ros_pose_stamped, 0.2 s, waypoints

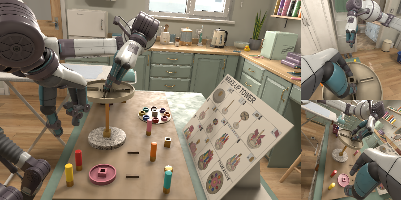R 621 -306 1062, 0 0 -100, 22 97 0, 20, tips 21 30 153, 22 86 155, 9 54 93. L 612 -36 1074, -45 -16 -88, -34 94 0, 12, tips 21 -35 153, 23 -80 155, 8 -55 79. Camera 907 -739 1343, -19 90 -39, 97 23 7
right_pose: {position: {x: 0.6209, y: -0.3064, z: 1.0617}, orientation: {x: -0.112, y: -0.994, z: -0.001, w: 0.001}}
right_gripper: {position: 0.0196}
right_thumb: {thumb_x: 0.0215, thumb_y: 0.0299, thumb_z: 0.1533}
right_index: {index_x: 0.0224, index_y: 0.0859, index_z: 0.1551}
right_middle: {middle_x: 0.0089, middle_y: 0.0540, middle_z: 0.0931}
left_pose: {position: {x: 0.6124, y: -0.0364, z: 1.0742}, orientation: {x: 0.168, y: -0.954, z: 0.041, w: 0.245}}
left_gripper: {position: 0.0122}
left_thumb: {thumb_x: 0.0214, thumb_y: -0.0351, thumb_z: 0.1532}
left_index: {index_x: 0.0231, index_y: -0.0799, index_z: 0.1550}
left_middle: {middle_x: 0.0085, middle_y: -0.0555, middle_z: 0.0785}

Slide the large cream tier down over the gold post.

right_pose: {position: {x: 0.6207, y: -0.3065, z: 1.0618}, orientation: {x: -0.112, y: -0.994, z: -0.001, w: 0.001}}
right_gripper: {position: 0.0194}
right_thumb: {thumb_x: 0.0208, thumb_y: 0.0301, thumb_z: 0.1532}
right_index: {index_x: 0.0223, index_y: 0.0861, index_z: 0.1551}
left_pose: {position: {x: 0.6134, y: -0.0362, z: 1.0665}, orientation: {x: 0.168, y: -0.954, z: 0.041, w: 0.245}}
left_gripper: {position: 0.0000}
left_thumb: {thumb_x: 0.0228, thumb_y: -0.0485, thumb_z: 0.1500}
left_index: {index_x: 0.0252, index_y: -0.0659, index_z: 0.1511}
left_middle: {middle_x: 0.0084, middle_y: -0.0555, middle_z: 0.0785}
